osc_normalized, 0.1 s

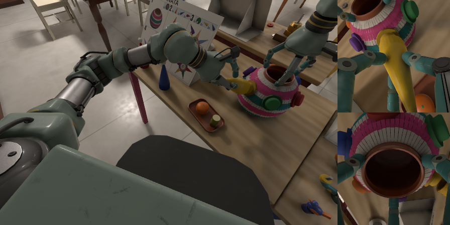R 592 -204 176, 0 0 -100, -37 93 -1, 89, tips 0 -54 147, 45 26 147, -45 26 147. L 506 -51 166, 30 -76 -57, -90 -42 9, 31, tips 0 23 146, 18 -11 144, -24 -15 146. Base. Head 20 56. Camera 93 25 512, 52 19 -83, 34 -94 0

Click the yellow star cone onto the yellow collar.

[0.000, 0.000, 0.000, 0.000, 0.000, 0.000, -0.05, 0.000, 0.000, 0.000, 0.000, 0.000, 0.000, 0.000, 0.000, 0.000, 0.014, -0.025, -0.015, 0.000, 0.000, 0.000, 0.77, 0.000, 0.000, 0.000, 0.000, 0.000, 0.000, 0.000, 0.000, 0.000, 0.000, 0.000, 0.000, 0.000, 0.000]
